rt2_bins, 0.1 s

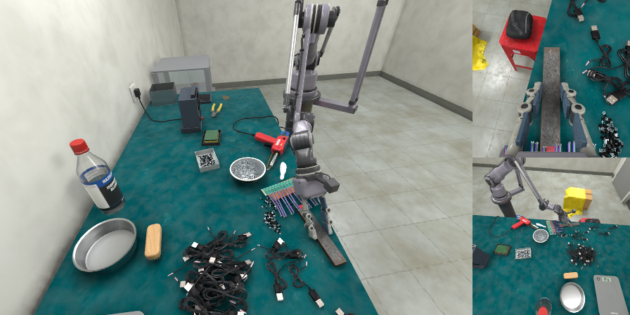R 543 334 774, 32 49 -81, 83 -55 0, 31. Camera 934 398 1282, -60 -52 -61, -63 77 -4

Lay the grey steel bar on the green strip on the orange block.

0 131 132 131 128 128 128 254
